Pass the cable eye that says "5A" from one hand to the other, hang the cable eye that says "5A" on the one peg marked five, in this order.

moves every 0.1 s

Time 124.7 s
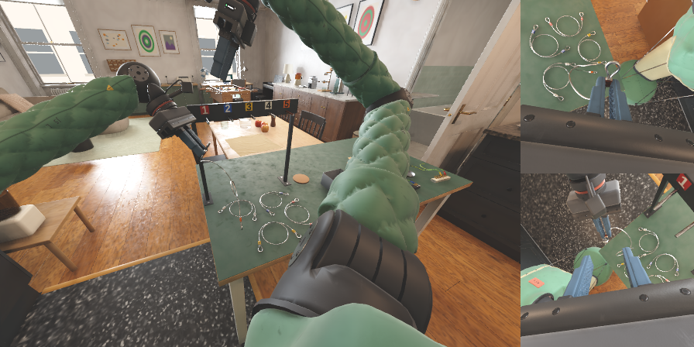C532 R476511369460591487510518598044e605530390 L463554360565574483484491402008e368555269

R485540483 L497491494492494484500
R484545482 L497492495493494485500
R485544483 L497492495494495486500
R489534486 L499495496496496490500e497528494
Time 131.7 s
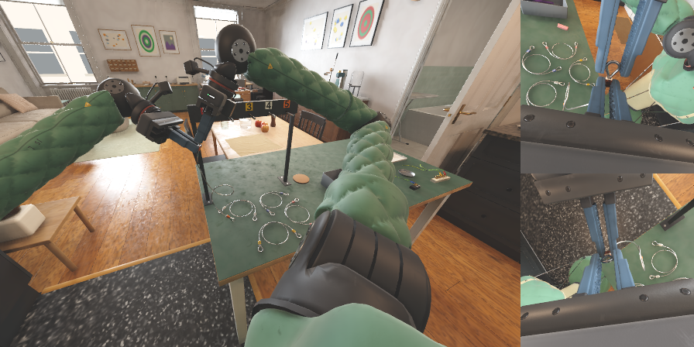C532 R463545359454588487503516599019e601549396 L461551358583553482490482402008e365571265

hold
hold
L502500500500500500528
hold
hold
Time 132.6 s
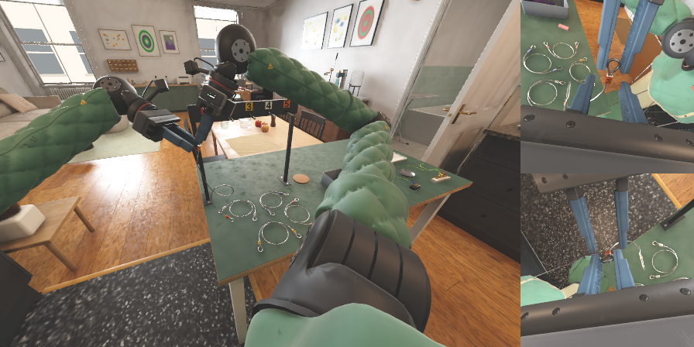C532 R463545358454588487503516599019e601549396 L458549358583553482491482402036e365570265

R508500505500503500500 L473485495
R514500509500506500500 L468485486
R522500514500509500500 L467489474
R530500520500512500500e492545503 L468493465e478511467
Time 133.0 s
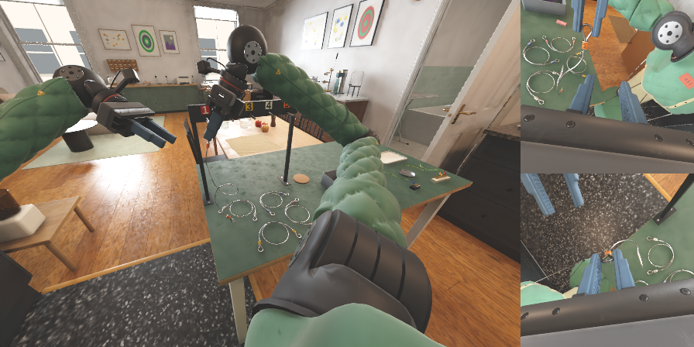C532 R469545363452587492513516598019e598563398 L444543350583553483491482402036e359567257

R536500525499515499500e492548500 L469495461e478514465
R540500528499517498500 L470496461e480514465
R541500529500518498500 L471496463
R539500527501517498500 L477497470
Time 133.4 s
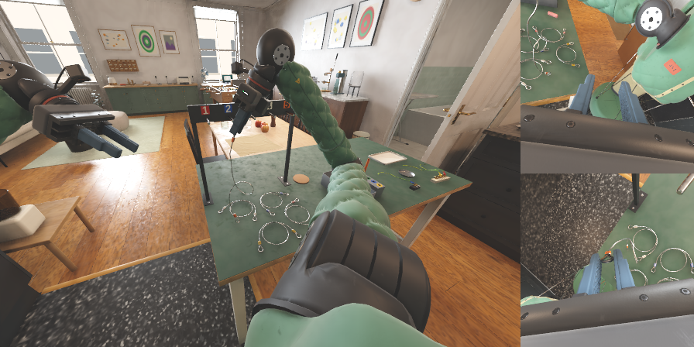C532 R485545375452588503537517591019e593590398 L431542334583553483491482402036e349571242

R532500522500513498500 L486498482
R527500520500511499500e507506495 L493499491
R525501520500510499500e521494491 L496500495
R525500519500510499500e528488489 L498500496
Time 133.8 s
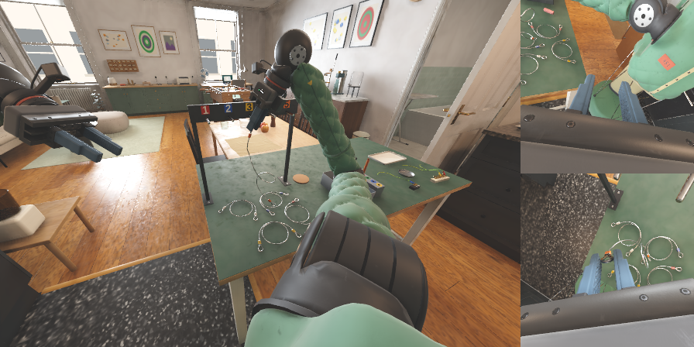C532 R497545384454588510551517584019e595598394 L427541330583553482491482402036e346571236

R524499516500510499500e528485489
R523499515500510499500e527486489
R523500516500510500500e527485487
R525500517500511500500e527485486
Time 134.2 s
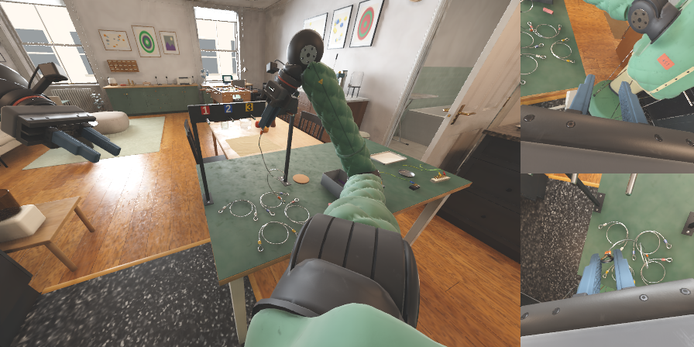C532 R506545391457589517563517575019e606596388 L426541330583553482491482402036e346571236

R526500518500511499500e524487488
R526500519500511499500e523488488
R528500520500512499500e525487486
R531500521500513499500e525487485
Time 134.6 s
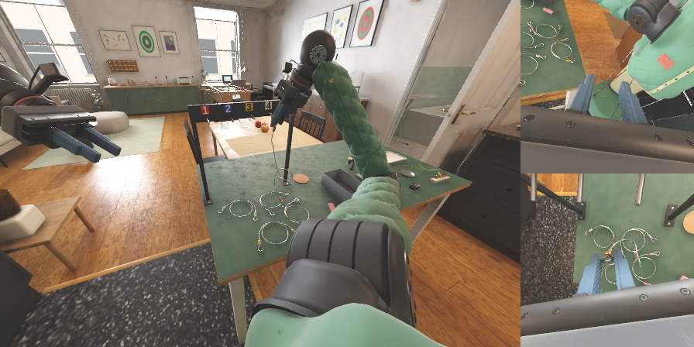C532 R517544399461589523576516563019e617595381 L426541330583553482491482402036e346571236

R533500522500514500500e523486484
R536500525500515500500e525486482
R539500527500516499500e524485482
R535500524500514499500e518486487
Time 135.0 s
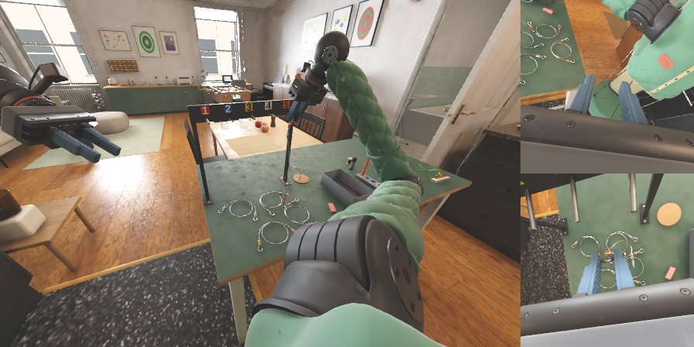C532 R532544409468590531588516545019e628593371 L426541330583553482491482402036e345571236

R528500519501512499500e513487491
R519500513501508499500e507490497
R512500508500505500500e502490501
hold
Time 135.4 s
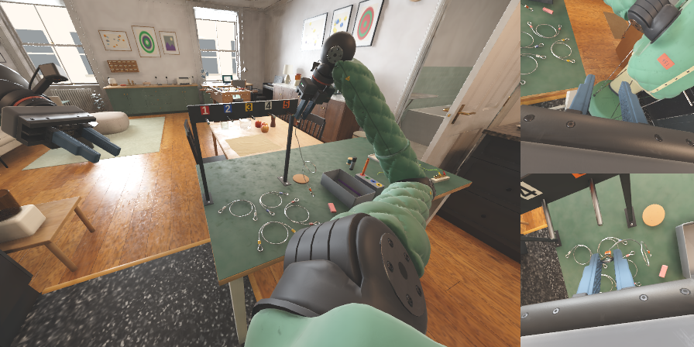C532 R538544414472590534592515535019e632591366 L426541330583553482491482402036e346571236

R503501501500501500500
hold
hold
hold
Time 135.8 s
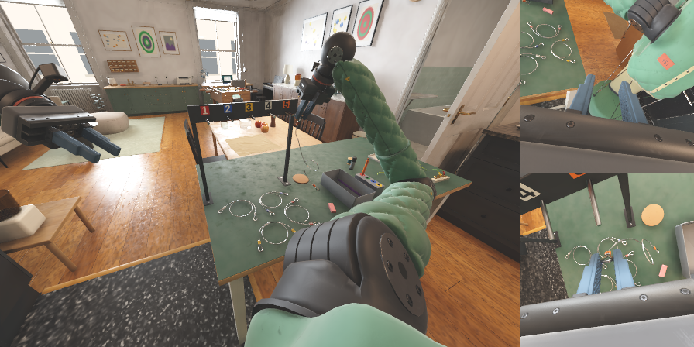C532 R538544414472590535592515535019e633591366 L426541330583553482491482402036e346571236

hold
hold
L502499500
hold
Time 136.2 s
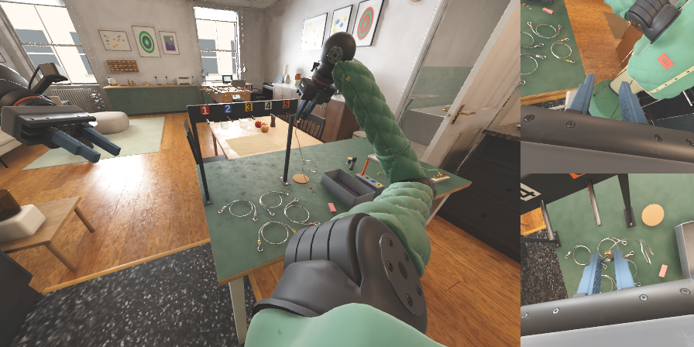C532 R538544414472590535592515535019e633591366 L426541330583553482491482402036e346571236

hold
hold
hold
L501500500
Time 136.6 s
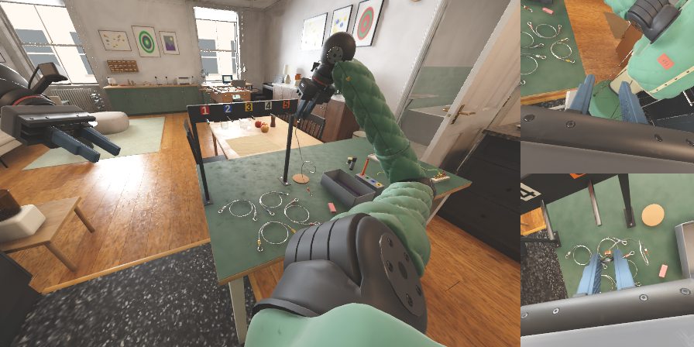C532 R538544414472590535592515535019e633591366 L426541330583553482491482402036e345571236

hold
hold
hold
hold
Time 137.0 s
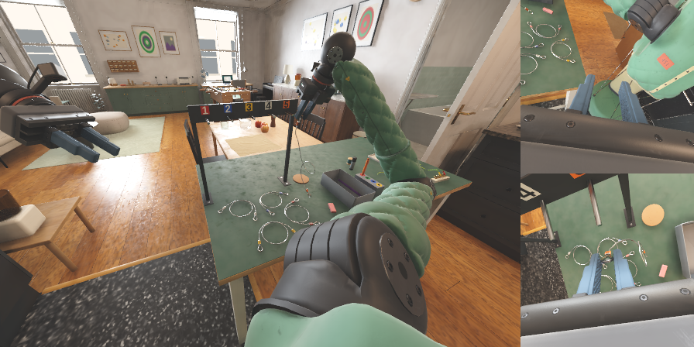C532 R538544414472590535592515535019e633591366 L426541330583553482491482402036e345571236

hold
hold
hold
hold
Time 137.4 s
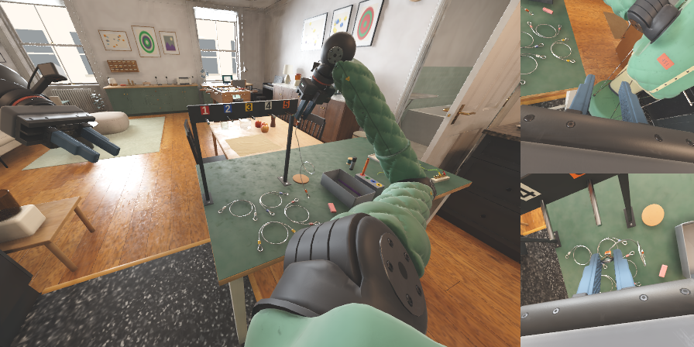C532 R538544414472590535592515535019e633591366 L426541330583553482491482402036e345571236

hold
hold
hold
hold
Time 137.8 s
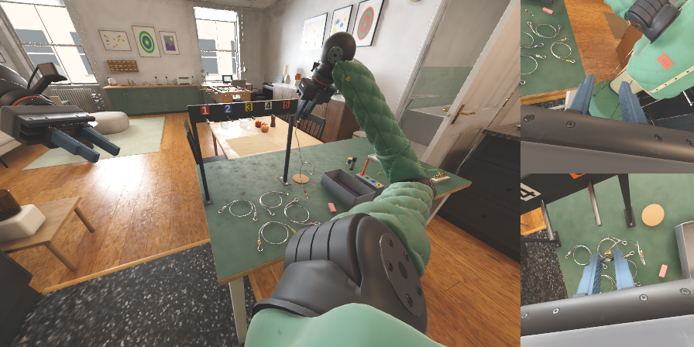C532 R538544414472590535592515535019e633591366 L426541330583553482491482402036e345571236

hold
hold
hold
hold
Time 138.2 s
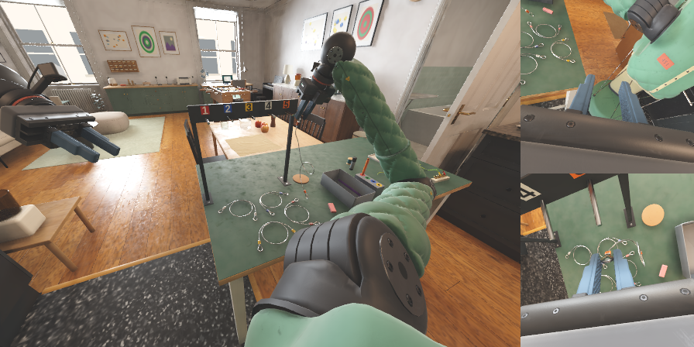C532 R538544414472590535592515535019e633591366 L426541330583553482491482402036e345571236

hold
hold
hold
hold
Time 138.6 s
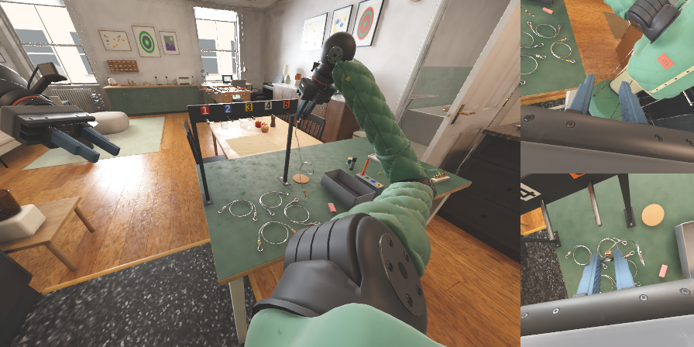C532 R538544414472590535592515535019e633591366 L426541330583553482491482402036e345571236

hold
hold
hold
R501501501
R499502505
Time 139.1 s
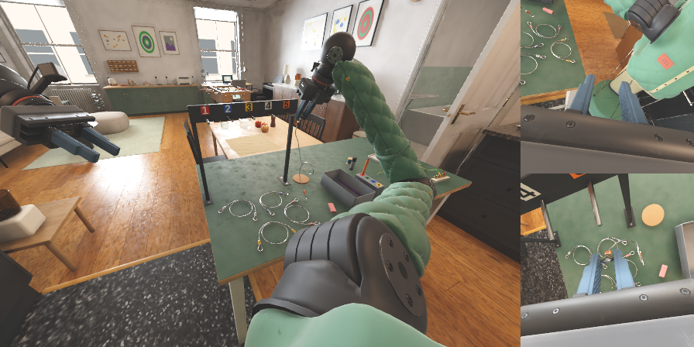C532 R538544414472590535592515535019e633591366 L426541330583553482491482402036e345571236

R497502510
R495503516
R494503519
R494502517
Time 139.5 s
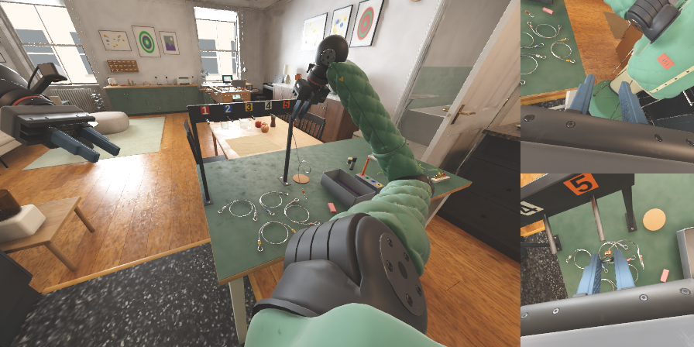C532 R536546420472590534592515535019e632590368 L426541330583553482491482402036e345571236

R495501516
R495501515
R495501517
R495501518
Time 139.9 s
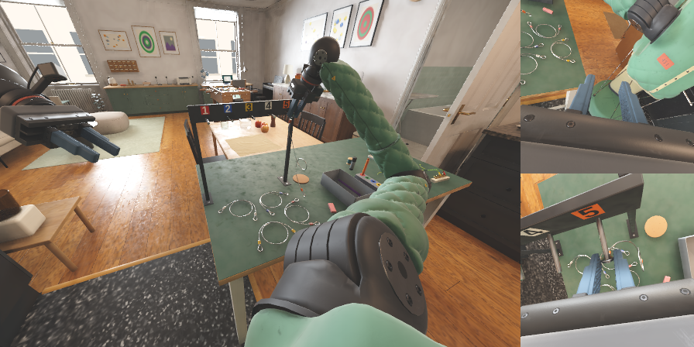C532 R533546427472590534592515535019e630587370 L426541330583553482491482402036e345571236

R494501519e493483512
R496501515
R498501510
R500500505
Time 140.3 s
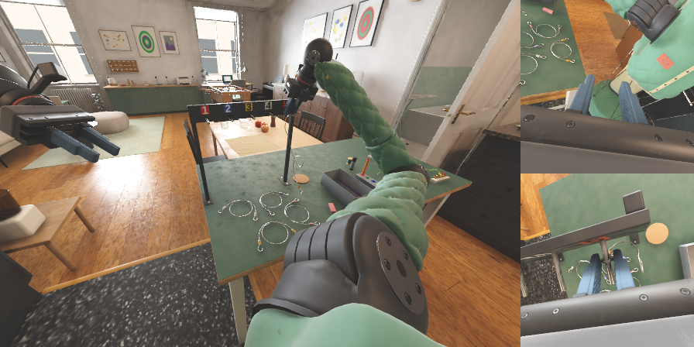C532 R530546433472590534592515535019e629584372 L426541330583553482491482402036e345571236

hold
hold
hold
hold
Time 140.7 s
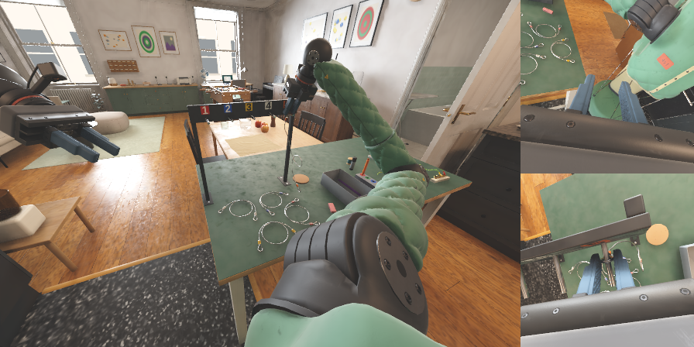C532 R530546434472590535592515535019e629584372 L426541330583553482491482402036e345571236

hold
hold
hold
hold
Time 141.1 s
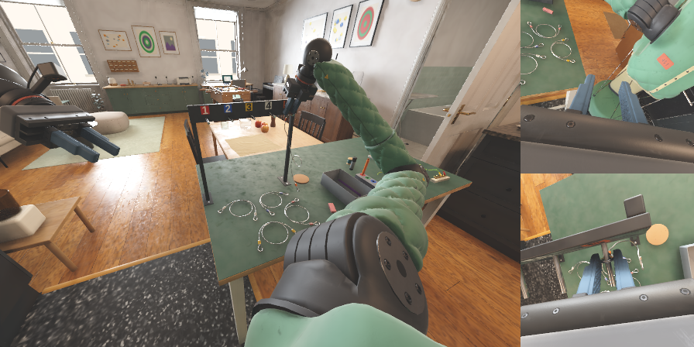C532 R530546434472590535592515535019e629584372 L426541330583553482491482402036e345571236

hold
hold
hold
hold
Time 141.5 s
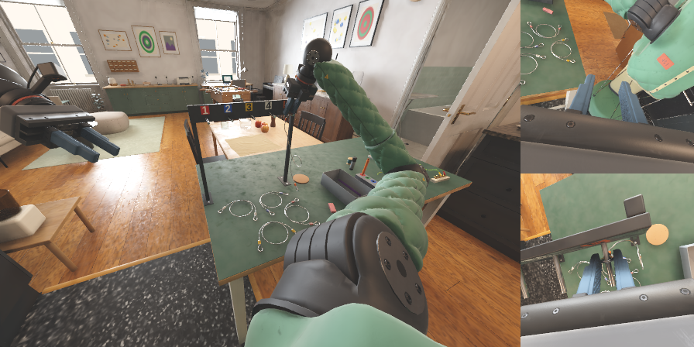C532 R530546434472590535592515535019e629584372 L426541330583553482491482402036e345571236

hold
hold
hold
hold
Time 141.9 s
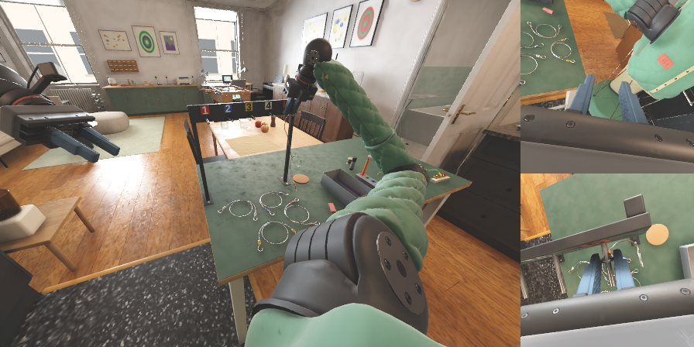C532 R530546433472590535592515535019e629584372 L426541330583553482491482402036e345571236

hold
hold
hold
hold
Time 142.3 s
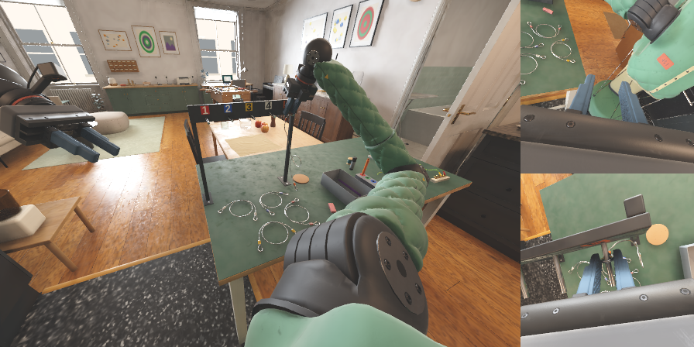C532 R530546433472590535592515535019e629584372 L426541330583553482491482402036e345571236

hold
hold
hold
hold
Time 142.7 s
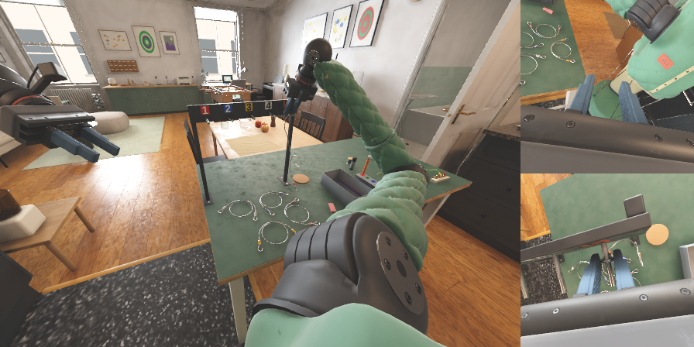C532 R530546433472590535592515535019e629584372 L426541330583553482491482402036e345571236

hold
hold
hold
hold
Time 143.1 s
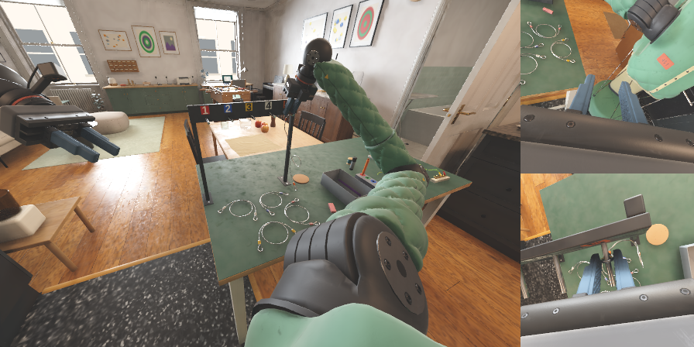C532 R530546433472590535592515535019e629584372 L426541330583553482491482402036e345571236

hold
R502500500500500500523
hold
hold
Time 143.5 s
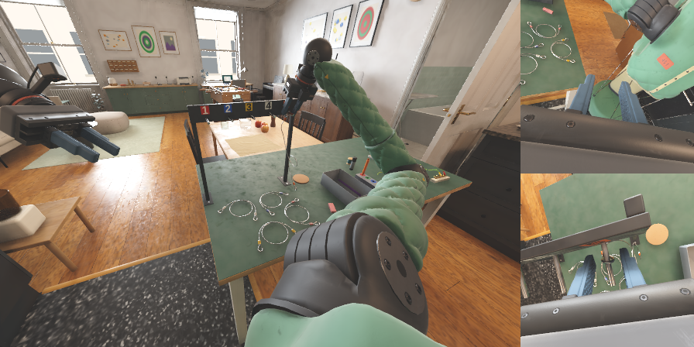C532 R530546433472590535592515535042e629584372 L426541330583553482491482402036e345571236

hold
R502500499
R504499494501500501500
R508496487502500501500
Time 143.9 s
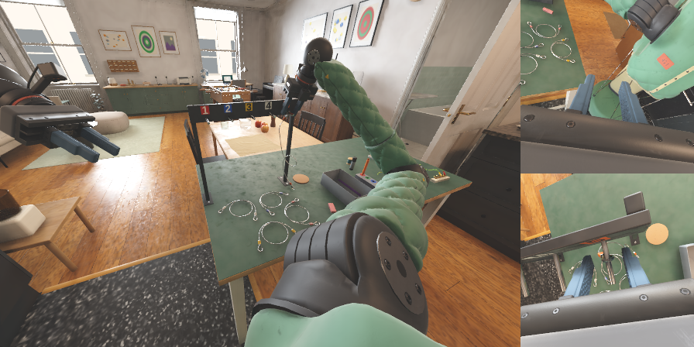C532 R531546432472589535592515535042e629585372 L426541330583553482491482402036e346571236

R512492478503500502500
R514490470504500502500
R516491465505500502500e504505494
R517492463505500502500e506507492
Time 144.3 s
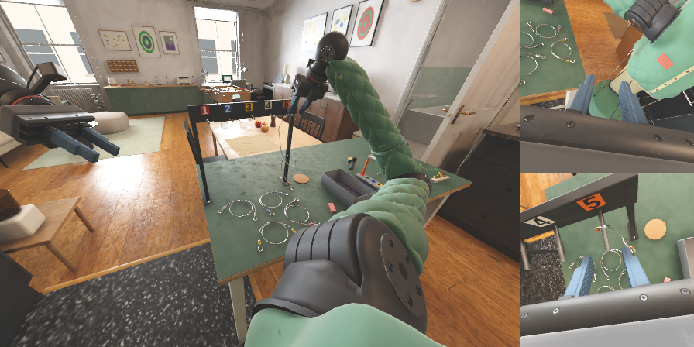C532 R535542422470587540592515536042e631590368 L426541330583553482491482402036e345571236

R517494464504500502500e504507493 L502500501
R515496469503500502500
R511498478502500501500
R508499487
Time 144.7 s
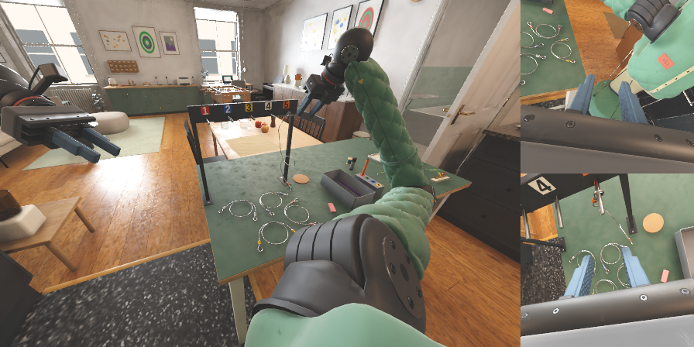C532 R541540407468583546592515537042e633596364 L426541330583553482491482402036e345571236

R504500495500500500500
hold
hold
hold
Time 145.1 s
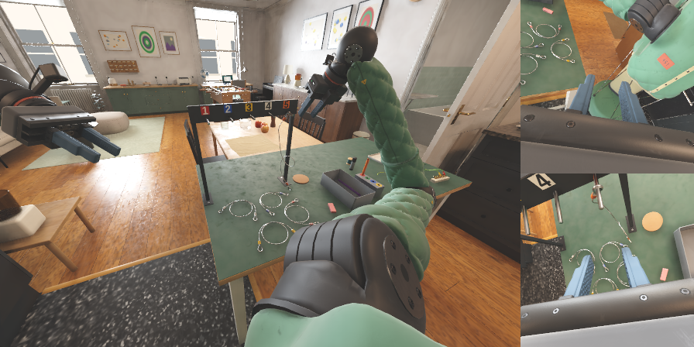C532 R541539406468583546592515537042e633596363 L426541330583553482491482402036e346571236

hold
hold
hold
hold
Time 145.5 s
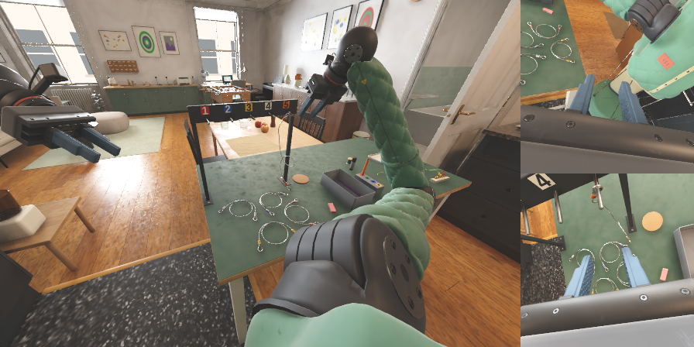C532 R541539406468583546592515537042e633596363 L426541330583553482491482402036e345571236

hold
R502500500
hold
hold
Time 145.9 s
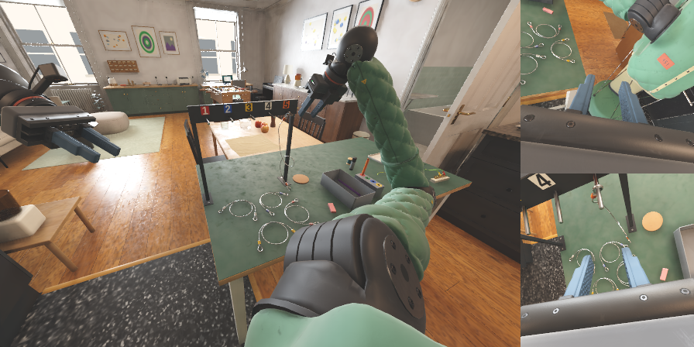C532 R541539405468583546592515537042e633596363 L426541330583553482491482402036e345571236

hold
hold
hold
hold
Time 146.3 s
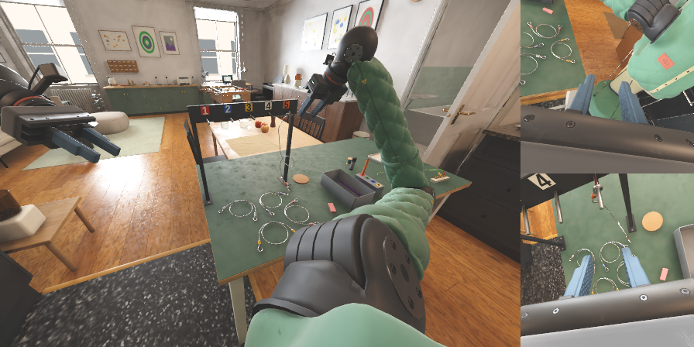C532 R541539405468583546592515537042e633596363 L426541330583553482491482402036e345571236

done
